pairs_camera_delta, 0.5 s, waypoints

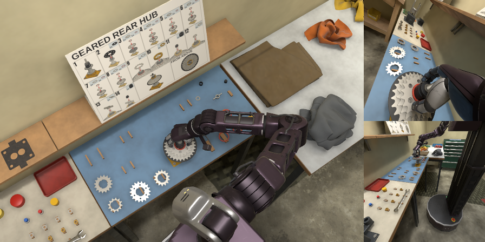R -8 85 1427, -2 42 91, -100 -1 -2, 49, tips 12 8 105, 19 69 106, 5 70 106, -8 35 52, -18 34 47. Base. Camera 2256, -1 -40 -92

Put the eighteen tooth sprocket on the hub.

position x=+0 y=-8 z=-17 rotation rx=+0.0 ry=-0.1 rz=+0.1 grip=+1 thumb thumb_x=+0 thumb_y=+1 thumb_z=+0 index index_x=+0 index_y=+1 index_z=+0 middle middle_x=+0 middle_y=+1 middle_z=+0 ring ring_x=+0 ring_y=-1 ring_z=+3 little little_x=+1 little_y=-1 little_z=+3 | base forward=+0 left=+1 turn_left=+0.0
